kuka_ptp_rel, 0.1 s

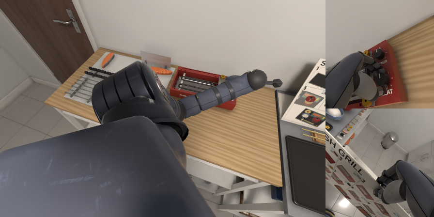R joints -4 124 7 125 93 -68 85, 415 -377 334, -15 14 -98, 73 -65 -21, 0, tips 15 38 124, 21 53 125, 4 50 126, -12 46 122, -27 50 109. L joints 22 22 -4 93 -12 -99 63, 545 416 80, -1 1 -100, -38 -93 0, 24, tips 15 -27 124, 24 -66 125, 6 -66 124, -10 -43 56, -22 -42 51. Torso joints 797. Base. Head 73 56. Camera 69 65 646, 17 53 -83, 95 -30 0

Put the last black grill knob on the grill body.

R: PTP_REL {A1 0.19, A2 -0.05, A3 -0.10, A4 0.10, A5 -0.01, A6 -0.06, A7 0.00}
L: PTP_REL {A1 -0.17, A2 0.03, A3 0.06, A4 0.18, A5 0.02, A6 0.00, A7 0.01}
L: GRIP(7.3)
